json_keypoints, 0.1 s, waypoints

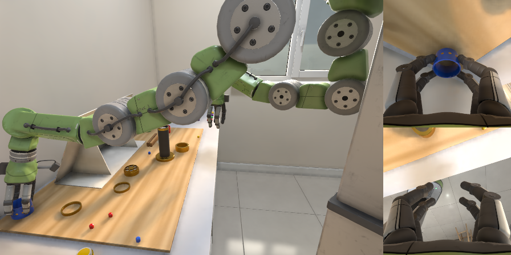R 503 -122 950, 0 0 -100, 47 -88 0, 52, tips 18 -34 146, 18 34 147, -18 34 147, -18 -34 147. L 553 630 842, 4 27 -96, -99 15 0, 40, tips 19 27 147, 18 -29 146, -18 -29 146, -18 27 146. Base. Camera -160 513 1260, 76 -56 -34, -60 -80 -2
{"right": {"points": [503.5, -121.8, 1069.8, 486.4, -89.9, 949.8, 520.6, -153.4, 949.8], "thumb": [18.2, -33.9, 146.3], "index": [18.4, 34.2, 146.9], "middle": [-18.4, 33.6, 146.8], "ring": [-18.4, -34.0, 146.7]}, "left": {"points": [547.7, 597.3, 957.6, 523.5, 634.6, 842.2, 582.6, 625.4, 842.3], "thumb": [18.6, 27.0, 146.5], "index": [18.4, -28.8, 146.3], "middle": [-18.4, -28.5, 146.4], "ring": [-18.4, 27.4, 146.1]}, "base": [0.0, 0.0, 0.000]}

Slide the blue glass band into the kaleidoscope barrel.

{"right": {"points": [503.8, -121.4, 1070.7, 485.9, -90.1, 950.8, 520.6, -152.3, 950.5], "thumb": [18.2, -33.8, 146.3], "index": [18.4, 35.1, 146.0], "middle": [-18.4, 35.1, 145.8], "ring": [-18.4, -34.4, 146.3]}, "left": {"points": [547.8, 598.1, 975.8, 530.9, 633.6, 860.3, 575.1, 626.4, 860.3], "thumb": [18.5, 12.4, 141.7], "index": [18.4, -8.8, 140.3], "middle": [-18.4, -7.5, 139.6], "ring": [-18.4, 8.9, 140.3]}, "base": [0.0, -0.1, 0.000]}
